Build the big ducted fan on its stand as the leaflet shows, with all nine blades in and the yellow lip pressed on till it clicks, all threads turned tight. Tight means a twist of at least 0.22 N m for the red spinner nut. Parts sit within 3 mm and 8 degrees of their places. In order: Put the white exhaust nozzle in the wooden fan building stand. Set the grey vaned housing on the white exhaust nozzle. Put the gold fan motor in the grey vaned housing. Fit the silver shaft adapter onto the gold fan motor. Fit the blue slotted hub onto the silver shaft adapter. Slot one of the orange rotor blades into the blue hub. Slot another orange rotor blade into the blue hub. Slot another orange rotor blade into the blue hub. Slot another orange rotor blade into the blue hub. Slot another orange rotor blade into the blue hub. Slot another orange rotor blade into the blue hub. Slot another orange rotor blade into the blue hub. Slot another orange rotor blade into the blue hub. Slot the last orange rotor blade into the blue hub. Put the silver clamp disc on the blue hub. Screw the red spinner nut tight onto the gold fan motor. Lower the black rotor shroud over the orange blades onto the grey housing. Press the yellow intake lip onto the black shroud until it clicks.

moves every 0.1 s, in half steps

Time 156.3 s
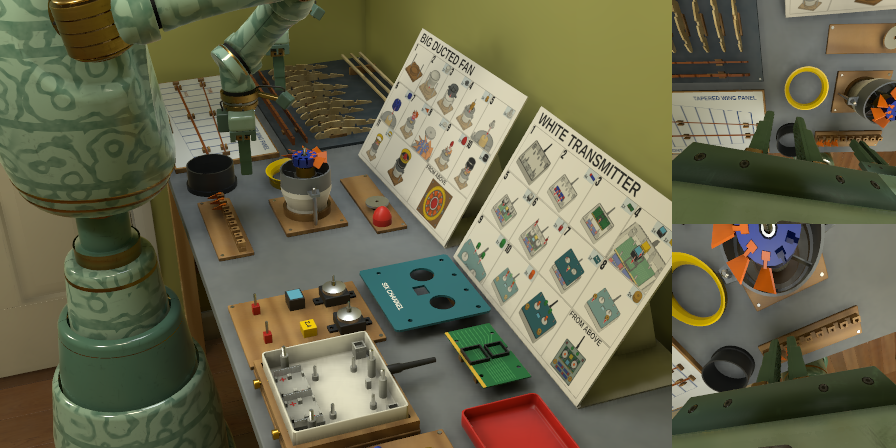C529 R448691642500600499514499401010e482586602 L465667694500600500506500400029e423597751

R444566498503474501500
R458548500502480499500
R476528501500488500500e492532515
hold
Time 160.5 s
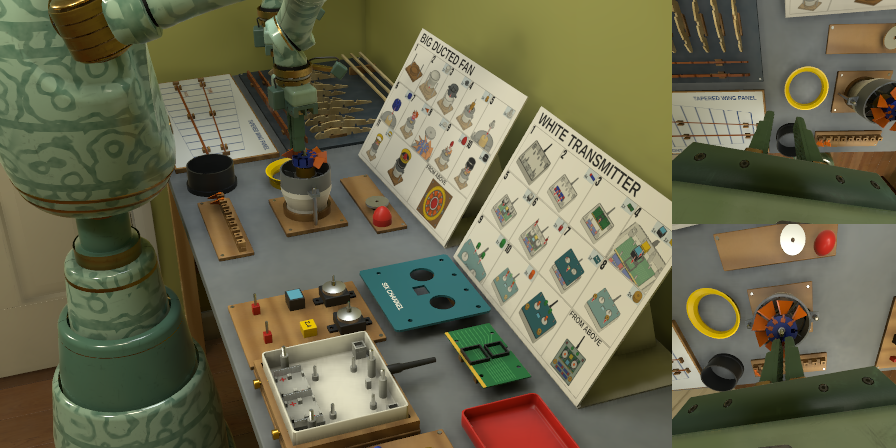C529 R474677640500600499540500409006e485576585 L465667694500600500506500400029e423597751

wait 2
R498502501
R497506499
R497508499
R500506500
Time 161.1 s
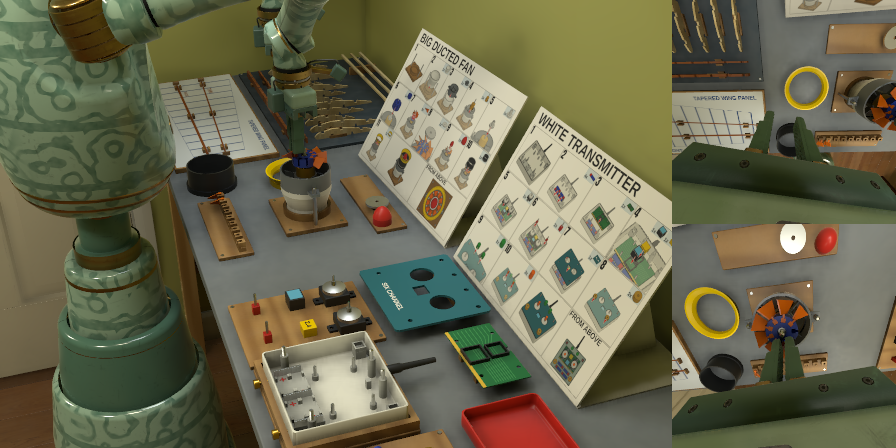C529 R474678640500600499540500409006e485576586 L465667694500600500506500400029e423597751

R500506500
R500508500
R500500500
hold
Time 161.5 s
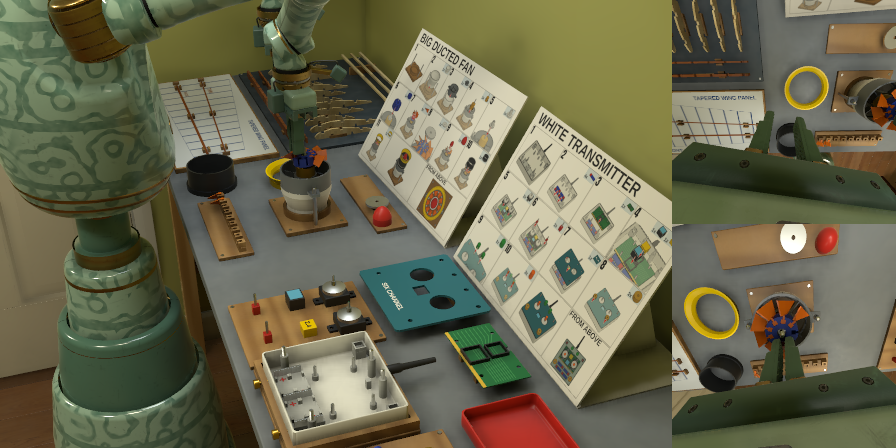C529 R474678640500600499540500409006e485577586 L464667694500600500506500400029e423597751

hold
hold
hold
hold
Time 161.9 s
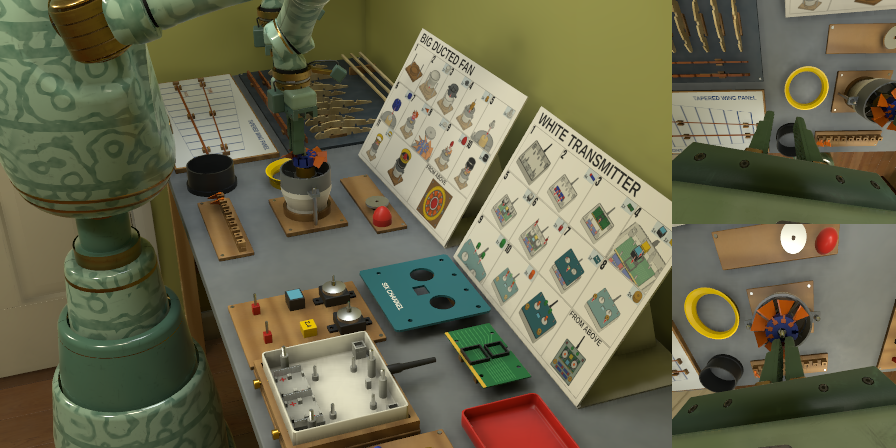C529 R474679640500600499540500409006e485577586 L464667694500600500506500400029e423597751

R500496500
R500492500
R499492498
hold
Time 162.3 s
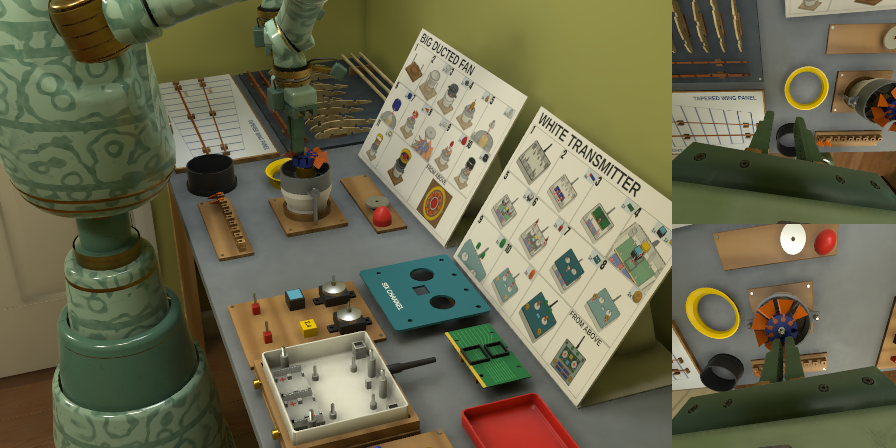C529 R474677640500600499540500409006e485576586 L465667694500600500506500400029e423597751

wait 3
R500500500
R501502502500502500500
R501504502
R500506500
